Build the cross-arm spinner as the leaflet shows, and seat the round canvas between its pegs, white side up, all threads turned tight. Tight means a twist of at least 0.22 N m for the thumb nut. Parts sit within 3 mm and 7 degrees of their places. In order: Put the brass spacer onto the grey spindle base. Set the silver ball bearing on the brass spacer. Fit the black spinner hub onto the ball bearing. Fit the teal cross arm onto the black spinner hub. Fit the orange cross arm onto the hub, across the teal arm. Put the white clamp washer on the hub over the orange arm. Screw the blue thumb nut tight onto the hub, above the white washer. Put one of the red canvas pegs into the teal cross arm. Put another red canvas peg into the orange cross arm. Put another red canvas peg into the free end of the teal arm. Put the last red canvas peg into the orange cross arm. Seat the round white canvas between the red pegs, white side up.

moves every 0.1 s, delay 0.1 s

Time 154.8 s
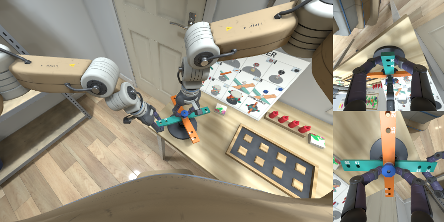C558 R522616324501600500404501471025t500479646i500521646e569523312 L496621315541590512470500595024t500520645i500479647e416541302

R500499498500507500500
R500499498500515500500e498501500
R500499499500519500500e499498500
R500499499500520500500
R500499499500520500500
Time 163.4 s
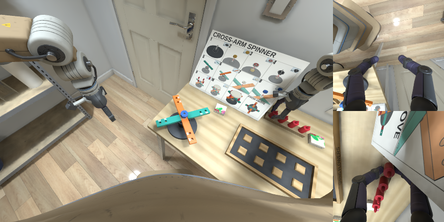C558 R637634335500600500537500593022t500482646i500520646e628537287 L442612321500600500431500572046t500531646i500469647e401520295

Rt500517493i500475490
hold
R499493498
R499485498
R499471498
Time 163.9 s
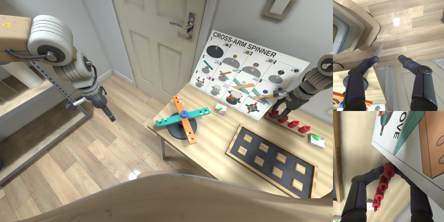C558 R637632334500600500537500593020t500483646i500519646e628535287 L442612321500600500431500572046t500531646i500469647e400520295

R499456499
R498443498500499500500 L499499498
R495438495
R488435490499496500500e502466490
R480438482499493500500e502461486
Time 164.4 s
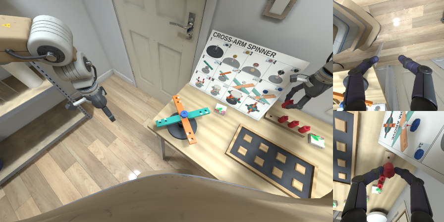C558 R635606333500600501535499594020t500483646i500519646e632523281 L442612321500600499431500572046t500531646i500469647e400520295

R470445473499489500500e503461480
R461460464499486500500e504468476
R455475458499484500500e505477475
R451486456499482500500e504486481
R447494458498480500500e501491491
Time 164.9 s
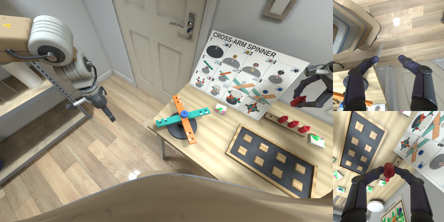C558 R616588317501600502510498599020t500483646i500519646e636509268 L442612321500600499431500572046t500531646i500469647e401520296

R442497461498478501500e495489501
R438498471498478501500e486482514
R435498483499477501500e474476527
R434499495499476501500e462473538
R434499508499477501500e454477544
